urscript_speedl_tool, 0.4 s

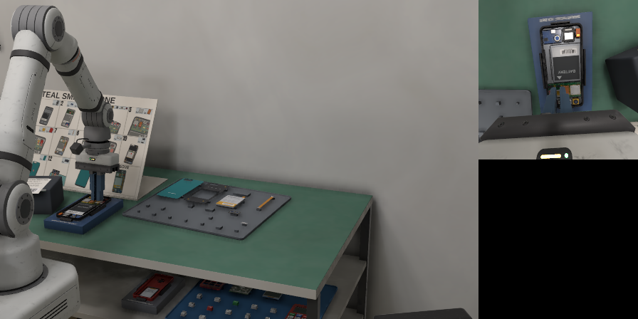R -393 688 1778, -5 99 -13, -93 0 37, 6. Base. Camera 1539, 0 31 95, 100 1 0

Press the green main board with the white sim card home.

speedl(in_tool([-0.017, -0.002, 0.017, 0.01, -0.26, 0.01]), a=5)
rq_move(255)
set_base([0.000, 0.000, 0.000])
